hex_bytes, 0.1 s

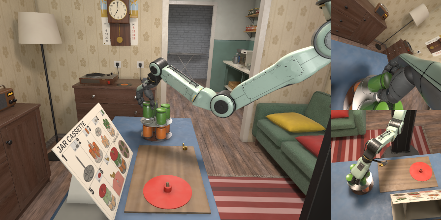R -89 366 1111, 17 97 19, -72 0 69, 49, tips 19 21 149, 31 90 150, 8 89 150, -14 52 68. Base. Camera 563, 1 33 94, 100 -2 0

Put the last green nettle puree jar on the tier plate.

81F80086B8077F280DB35800800800800800800800800800800800800800800800
